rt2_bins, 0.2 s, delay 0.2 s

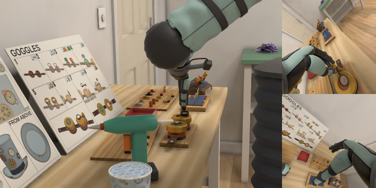R 405 1 407, 0 0 -100, 100 0 0, 81, tips 13 -10 103, 18 89 104, 3 90 105. L 375 66 80, 0 0 -100, -50 87 0, 9, tips 12 -28 106, 20 -50 106, 6 -50 106. Camera -214 1082 374, 57 -79 -22, -81 -58 -3

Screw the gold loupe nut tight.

0 128 128 128 128 128 128 0 128 128 128 128 128 128 128 128 128 128 128 128 128 127 47 255 128 126 127 128 130 127 128 129 127
